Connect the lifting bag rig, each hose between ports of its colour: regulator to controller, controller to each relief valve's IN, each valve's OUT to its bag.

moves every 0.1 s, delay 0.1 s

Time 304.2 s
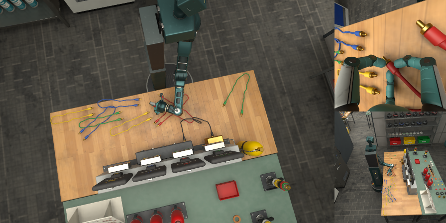C582 R473870313444580521575560472019t500481635i515509635m485509634e524826361

Rt500502500
R500499501
R500495501t500501501i494497497
R499489501i493497496m506497496
R500486500m506497496
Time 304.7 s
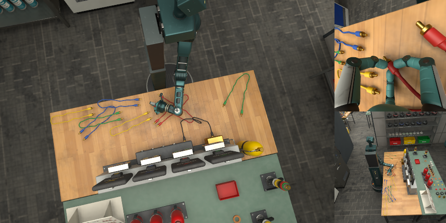C582 R473869313444580521575560473016t500485634i515509635m485509635e524826361

R500487500m507497496
R500488500i493497496m507497496
R500487500i493497496m507497496
R500486500i493497496m507497496
R500490500i493497496m507497496
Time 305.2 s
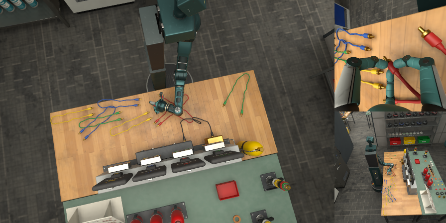C582 R473862313443580521575560473016t500485634i515509635m485509635e524826361

Ri493497496m507497496
Rm507497495
Ri493497495m507497495
R501499500i491497495m508497495
R503493499501500504500t500501499i490496494m509496494
R505484498503500508500i490496494m510496494
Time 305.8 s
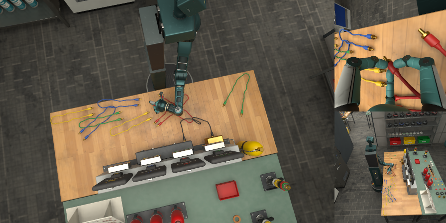C582 R473859313443579522574561473016t500485634i515509635m485508635e524826361

R508472496505499515500i490496494m510496494
R512461494507498521500i490496494m510496494
R514455494508498523500i490496494m510496494
R514453494508498523500i490496494m510496494
R514451495508497523500t500501500i490496493m510496493
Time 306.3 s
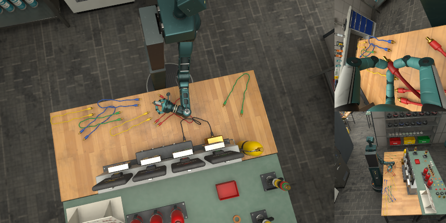C582 R478839310420553527550585483016t500485634i515508635m485508635e529824358

R514449495508496523500i490496493m510497493
R515449496507496522500i490496493m510497493
R515449497506496520500i490497493m510497493
R515450497505496520500i490497493m510497493
R516450497504495520500i490497493m510497493
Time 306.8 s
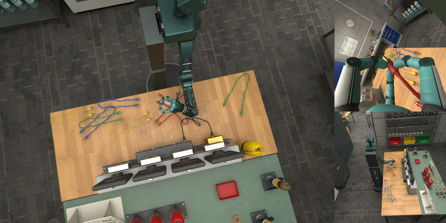C582 R486810308404513525513599497016t500485634i515508635m485508635e533824358

R516450497504494519500i490497493m510497493
R516450498504494518500i490497493m510497493
R516450498503494517500i490497493m510497493
R516449498503493516500i490497493m510497493
R515449499502493514500i489497493m510497493
